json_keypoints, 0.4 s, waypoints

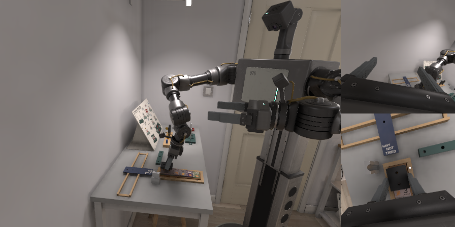R 495 -175 68, 26 -14 -96, -46 -89 0, 51. L 519 207 470, 68 -73 -7, -73 -68 1, 110. Base. Camera 813 582 593, -37 -88 -29, -93 37 5
{"right": {"points": [463.3, -158.7, 182.3, 510.9, -143.6, 67.5, 478.6, -206.8, 67.8]}, "left": {"points": [437.4, 294.8, 478.9, 471.1, 162.7, 471.3, 566.4, 251.2, 469.7]}, "base": [0.0, 0.0, 0.000]}

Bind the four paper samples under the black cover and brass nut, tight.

{"right": {"points": [460.9, -159.1, 180.0, 507.0, -148.9, 65.7, 479.7, -202.2, 65.6]}, "left": {"points": [437.3, 295.1, 478.9, 471.0, 163.1, 471.3, 566.2, 251.5, 469.7]}}
